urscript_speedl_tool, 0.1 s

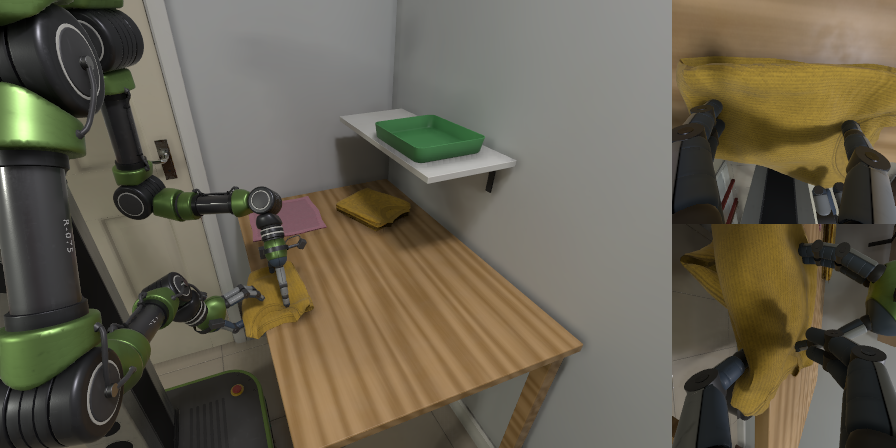R -232 654 663, 71 39 58, 30 -92 25, 48, tips 0 -33 146, 12 32 146, -12 32 146. L -175 654 750, 0 100 0, 33 0 -94, 126, tips 0 75 146, 12 -74 146, -12 -74 146. Base. Camera 1457, -2 52 85, 100 3 0

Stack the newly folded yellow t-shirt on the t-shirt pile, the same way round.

speedl(in_tool([-0.004, -0.002, -0.008, -0.09, -0.02, -0.01]), a=5) # right
rq_move(162) # right
set_thumb([0.000, 0.000, 0.000]) # right
set_index([0.000, 0.000, 0.000]) # right
set_middle([0.000, 0.000, 0.000]) # right
speedl(in_tool([0.015, -0.001, 0.000, 0.00, 0.00, 0.00]), a=5) # left
rq_move(0) # left
set_thumb([0.000, 0.000, 0.000]) # left
set_index([0.000, 0.000, 0.000]) # left
set_middle([0.000, 0.000, 0.000]) # left
set_base([0.000, 0.000, 0.00])
